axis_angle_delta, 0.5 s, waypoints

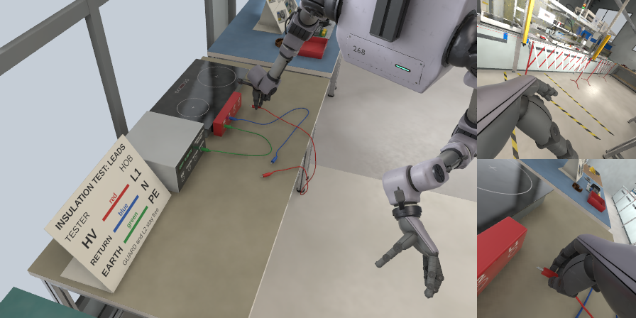R -174 -639 45, 15 1 -99, -90 -40 -14, 7, tips 15 37 124, 22 60 126, 5 58 125, -12 44 55, -28 40 51. L 361 309 331, 83 9 -55, 17 -98 9, 96, tips 15 12 123, 26 -105 124, 5 -106 125, -16 -106 122, -40 -102 103. Base. Camera 971 389 1158, -51 -52 -69, -71 71 0

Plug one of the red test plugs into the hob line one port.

right position: 0.0 0.0 0.0; gripper: 0.0; thumb: 0.2 1.8 -0.7; index: -0.1 -1.0 -0.4; middle: 0.0 -0.9 -0.4; ring: 0.0 0.0 0.0; little: 0.0 -0.1 0.1
left position: 0.0 0.0 0.0
base: 0.0 0.0 0.0
